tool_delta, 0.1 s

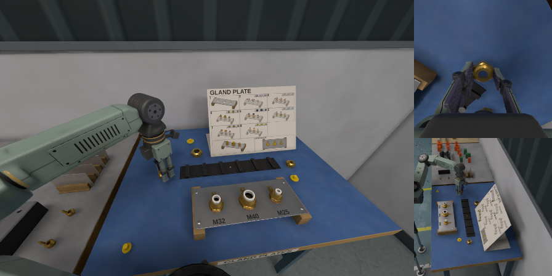R -157 392 338, 0 100 1, -76 0 65, 38. Base. Camera 1323, 0 58 81, 100 0 0

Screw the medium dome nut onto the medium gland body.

R495460479500501455494 B500500500
